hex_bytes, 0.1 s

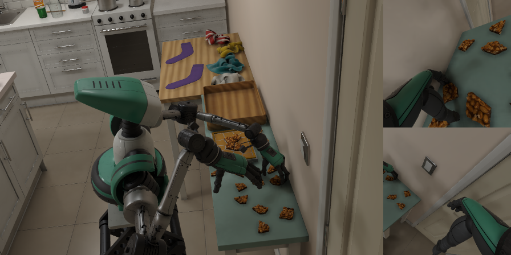R 29 808 919, 3 100 0, 98 -3 17, 96, tips 15 -12 123, 21 106 124, 4 106 125, -13 107 122, -28 104 102. L 208 1209 1401, 2 100 -2, -74 3 67, 80, tips 15 1 125, 24 -94 126, 6 -93 125, -10 -40 66, -21 -39 59. Base. Camera 1229, -7 54 84, 99 12 0

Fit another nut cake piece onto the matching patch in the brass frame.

8008008008008008000008008008008008008008008008008008008008008008007FE7FF8058008008003DD8027E78017FF819800800820800800800800800800800800800800
